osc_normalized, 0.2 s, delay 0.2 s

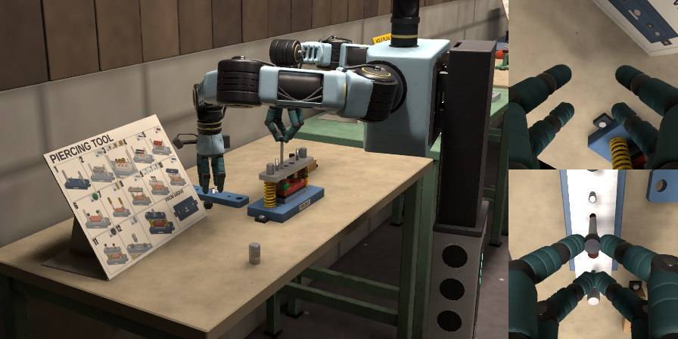R 364 -51 204, 0 0 -100, 99 -17 0, 9, tips 19 -13 131, 19 12 131, -19 7 132, -19 -5 132. L 483 161 120, 0 0 -100, 58 -82 -1, 34, tips 18 25 131, 19 -25 131, -19 -25 131, -19 25 131. Base. Camera -237 1608 665, 37 -88 -30, -92 -38 -1

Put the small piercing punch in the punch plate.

[0.001, 0.000, -0.031, 0.000, 0.000, 0.000, 1.00, 0.000, 0.000, 0.000, 0.000, 0.000, 0.000, 0.000, 0.000, 0.000, 0.000, 0.000, 0.000, 0.000, 0.000, 0.000, 0.000, 0.000, 0.000, 0.39, 0.000, 0.000, 0.000, 0.000, 0.000, 0.000, 0.000, 0.000, 0.000, 0.000, 0.000, 0.000, 0.000, 0.000, 0.000]
